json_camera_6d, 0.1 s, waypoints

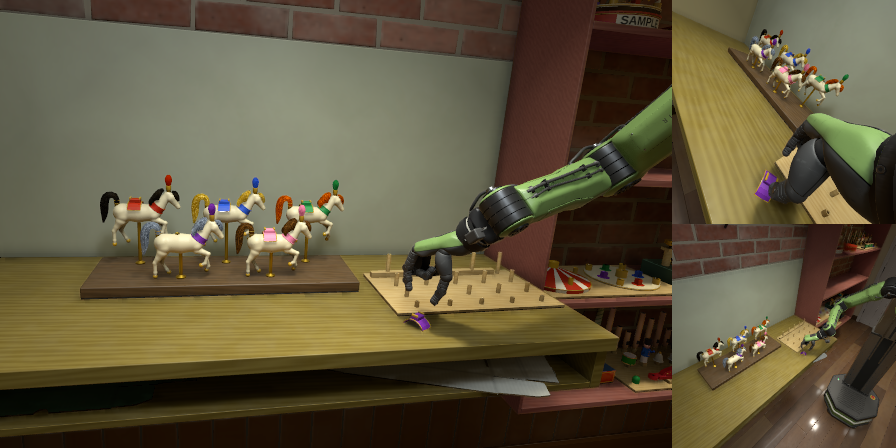R 164 128 909, -18 94 29, -70 -33 64, 27, tips 15 18 124, 15 76 125, 6 44 74, -10 40 66. Base. Camera 412, 7 -97 -25
{"arm": {"position": [0.164, 0.128, 0.909], "rotation": [-0.693, 0.086, -0.716, -0.697, -0.333, 0.635], "gripper": 0.027, "thumb": [0.015, 0.018, 0.124], "index": [0.015, 0.076, 0.125], "middle": [0.006, 0.044, 0.074], "ring": [-0.010, 0.040, 0.066]}, "base": [0.000, 0.000, 0.000]}

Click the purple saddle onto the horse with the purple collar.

{"arm": {"position": [0.163, 0.127, 0.916], "rotation": [-0.718, 0.131, -0.684, -0.682, -0.333, 0.652], "gripper": 0.027, "thumb": [0.015, 0.018, 0.124], "index": [0.015, 0.076, 0.125], "middle": [0.006, 0.044, 0.074], "ring": [-0.010, 0.041, 0.065]}, "base": [0.000, 0.000, 0.000]}
